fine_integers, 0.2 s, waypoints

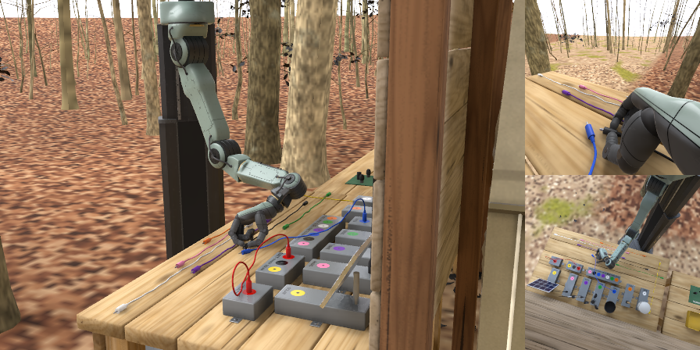R 587 119 4, 51 -26 -82, -36 -93 8, 0, tips 22 40 129, 25 66 131, 8 52 86, -13 48 76. Base. Camera 2248 -109 625, -96 17 -23, 18 98 -2
58715,11935,356,27917,-4834,8535,0,2201,3982,12872,2473,6625,13145,835,5156,8591,-1343,4838,7633,0,0,0

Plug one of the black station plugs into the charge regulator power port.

58723,11942,1648,27906,-4852,8575,0,2301,4782,12572,2573,5825,12745,835,5156,8191,-1346,4847,7377,2,0,3
